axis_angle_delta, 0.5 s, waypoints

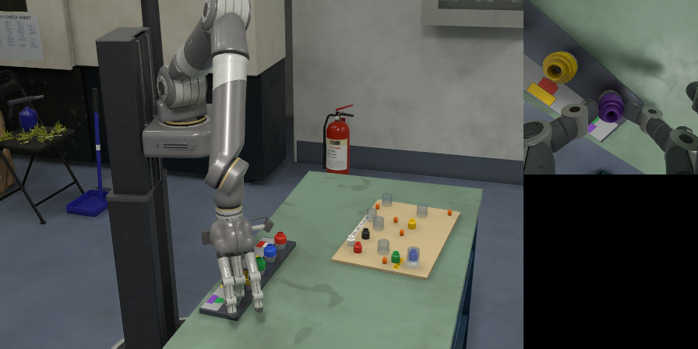R 282 -512 878, 2 -5 -100, 42 -90 5, 26, tips 0 -25 175, 30 94 176, 0 23 177, -30 95 176. Base. Camera 561 -1900 1718, -14 92 -37, 99 13 -3

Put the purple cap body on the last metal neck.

position: 0.1 0.0 -0.1; rotation: 0.00 0.00 -1.00 63.0; gripper: 1.1; thumb: 0.0 1.5 -0.5; index: 0.0 0.0 0.0; middle: 0.0 -2.3 -0.9; ring: 0.0 0.0 0.0
base: 0.0 0.0 0.0
